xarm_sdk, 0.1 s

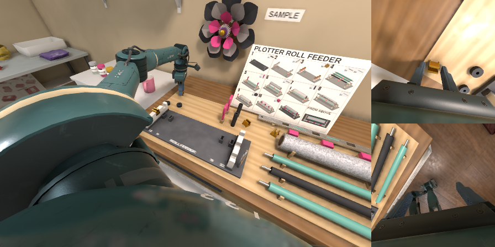R 329 -328 1042, 0 0 -100, -34 -94 0, 110. L 500 598 883, 0 0 -100, -76 -65 0, 39. Base. Head 50 45. Camera 82 62 1296, 45 54 -71, 77 -64 0
right.set_servo_cartesian([329.2, -327.8, 1042.3, -180.0, 0.3, -19.7])
right.set_gripper_position(850)
left.set_servo_cartesian([500.2, 598.2, 883.2, 180.0, 0.0, -49.5])
left.set_gripper_position(304)
base.move(0.0, 0.0, 0.0)
head.move(50.0, 45.1)

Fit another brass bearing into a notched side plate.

right.set_servo_cartesian([329.4, -327.9, 1042.4, -180.0, 0.3, -19.7])
left.set_servo_cartesian([500.2, 597.9, 883.2, 180.0, 0.0, -49.6])
left.set_gripper_position(2)
head.move(49.9, 45.0)
